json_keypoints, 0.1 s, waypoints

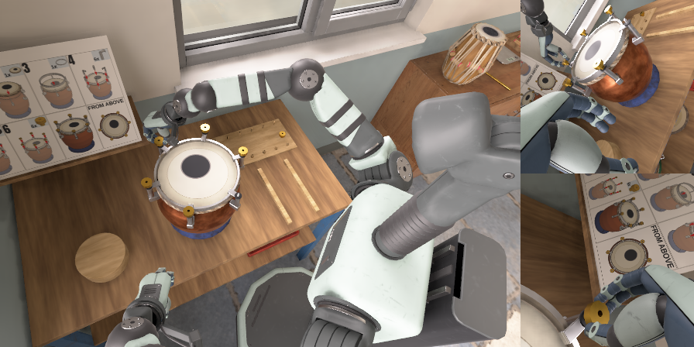R 663 -106 290, 0 1 -100, 99 11 0, 18, tips 11 23 104, 20 55 105, 4 54 105, -8 36 47. L 397 242 322, -3 -1 -100, -51 86 0, 43, tips 13 -12 105, 20 -67 105, 5 -67 105, -8 -34 55. Base. Camera 246 316 1012, 13 -54 -83, -90 -42 13
{"right": {"points": [663.8, -106.8, 409.7, 644.1, -108.2, 289.8, 682.3, -104.1, 289.6], "thumb": [11.0, 23.3, 104.2], "index": [19.6, 54.6, 104.9], "middle": [4.5, 54.0, 104.6], "ring": [-8.2, 36.3, 46.8]}, "left": {"points": [400.1, 243.9, 442.2, 380.8, 269.5, 322.3, 412.8, 214.9, 322.2], "thumb": [12.9, -11.6, 104.7], "index": [19.8, -67.4, 105.1], "middle": [5.0, -67.4, 105.1], "ring": [-8.3, -33.5, 55.1]}, "base": [0.0, 0.0, 0.000]}

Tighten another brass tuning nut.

{"right": {"points": [664.4, -106.5, 410.0, 651.7, -107.1, 290.0, 675.9, -104.8, 289.9], "thumb": [21.7, 53.5, 91.1], "index": [17.8, 40.6, 100.0], "middle": [4.3, 40.7, 98.3], "ring": [-8.1, 34.7, 47.4]}, "left": {"points": [400.4, 243.6, 441.7, 382.0, 269.4, 321.7, 413.5, 214.7, 321.8], "thumb": [12.8, -11.8, 104.6], "index": [19.8, -67.6, 105.1], "middle": [4.9, -68.0, 105.2], "ring": [-8.3, -33.5, 55.2]}, "base": [0.0, 0.1, 0.001]}
